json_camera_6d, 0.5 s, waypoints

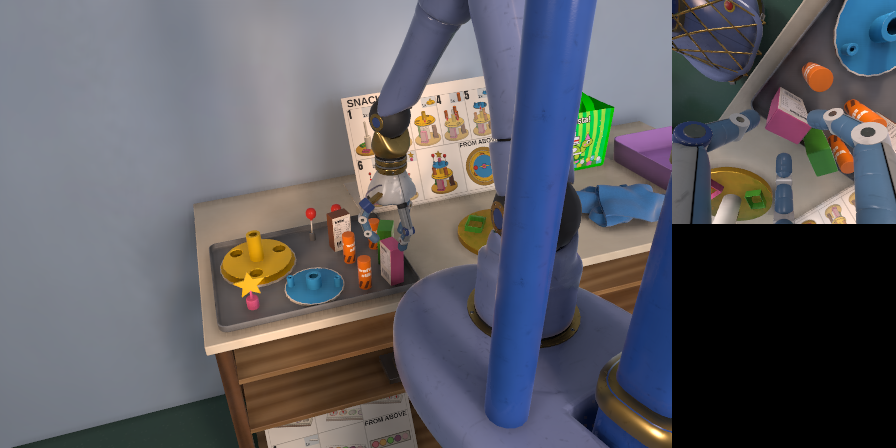R 115 24 1093, 8 85 52, -42 -44 79, 54, tips 0 -36 146, 30 17 146, -30 17 146. Base. Camera 711, -7 -85 -52
{"arm": {"position": [0.115, 0.024, 1.093], "rotation": [-0.904, 0.278, -0.325, -0.421, -0.442, 0.792], "gripper": 0.054, "thumb": [0.000, -0.036, 0.146], "index": [0.030, 0.017, 0.146], "middle": [-0.030, 0.017, 0.146]}, "base": [0.000, 0.000, 0.000]}

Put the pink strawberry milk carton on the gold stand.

{"arm": {"position": [0.115, 0.047, 1.110], "rotation": [-0.912, 0.269, -0.310, -0.404, -0.448, 0.798], "gripper": 0.055, "thumb": [0.000, -0.036, 0.146], "index": [0.031, 0.018, 0.146], "middle": [-0.031, 0.018, 0.146]}, "base": [0.000, 0.000, 0.000]}
